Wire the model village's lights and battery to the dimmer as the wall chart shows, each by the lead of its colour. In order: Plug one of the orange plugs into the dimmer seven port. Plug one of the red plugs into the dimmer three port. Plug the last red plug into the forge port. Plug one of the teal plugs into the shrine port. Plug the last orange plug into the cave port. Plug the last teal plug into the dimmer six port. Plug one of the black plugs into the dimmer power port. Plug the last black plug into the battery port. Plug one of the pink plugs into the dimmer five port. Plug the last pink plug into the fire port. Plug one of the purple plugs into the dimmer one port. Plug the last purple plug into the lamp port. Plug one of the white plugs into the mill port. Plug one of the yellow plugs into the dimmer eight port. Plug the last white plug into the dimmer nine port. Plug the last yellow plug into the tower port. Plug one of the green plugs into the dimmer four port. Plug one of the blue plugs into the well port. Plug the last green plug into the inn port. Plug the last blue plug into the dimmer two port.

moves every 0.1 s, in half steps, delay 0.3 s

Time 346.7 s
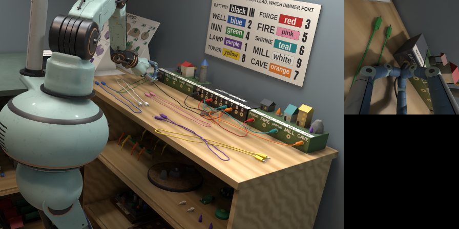C520 R491625728570550551571457445001t500490633i505503631m491505633e445526641

hold
hold
R514502509
hold
hold
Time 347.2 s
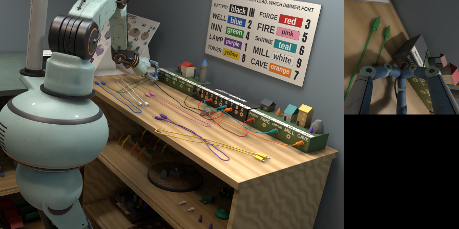C520 R492625729569550551572457445001t500490633i504503631m491505633e446526641

R507502505
R500502500
R500502500t500503497i499499498m505497496
Rt500494499i508504500m497501498
Rt500488501i513507502m491505499
Rt500487501i513507502m489505499
Rt500492500i509505502m491505501
Rt500498499m496502501
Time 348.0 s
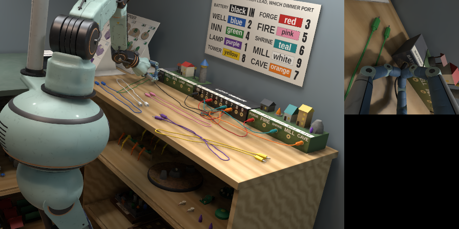C520 R492625729570550551572457445002t500490632i506503631m491506633e445526641

hold
hold
R497500497
R494500494
R486496491
R481492487
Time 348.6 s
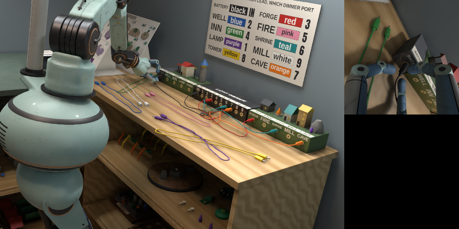C520 R492625729570550551572457445027t500478633i518510633m481511633e445526641

R486494491
hold
hold
hold
R490490492
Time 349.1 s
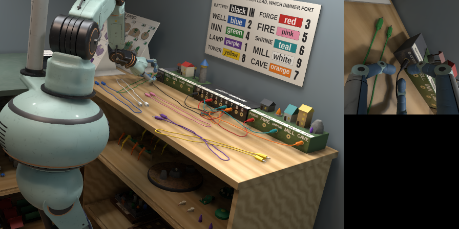C520 R488624726570550552572457445027t500479633i519510633m481511633e444524640

R480478484
R469462474498498499500
R467456462498492499500
R478460454496480501500
R498472448489468502500
R513480445487460502500
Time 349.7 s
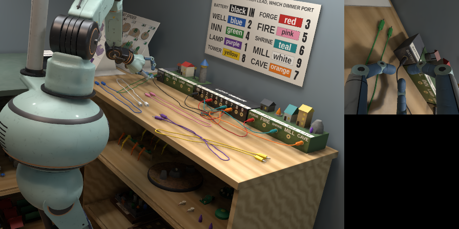C520 R485620723569550552572457446027t500479633i519510633m481511633e442518638

R520486444487458502500
R520492445486458503500
R518494449486458503500
R518496451487460502500
R519496454489462502500
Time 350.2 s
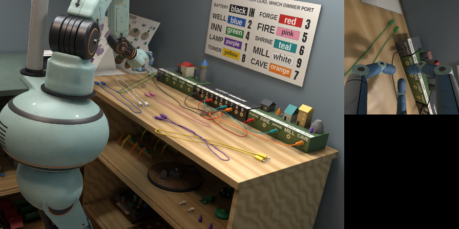C520 R484612710552555565584454473027t500479633i519510633m481511633e449500627

R518498456489464502500
R517500459489466502500
R516500463490468503500
R516500463490468503500
R513502464489468500500
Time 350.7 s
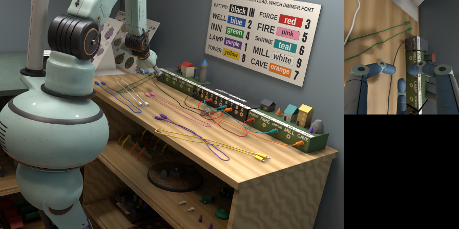C520 R488611697525564573588454510027t500479633i519510633m481511633e461492615

R514502467491470501500
R514504467490470503500
R513504464490470503500
R513504464491468501500
R513506464489468500500
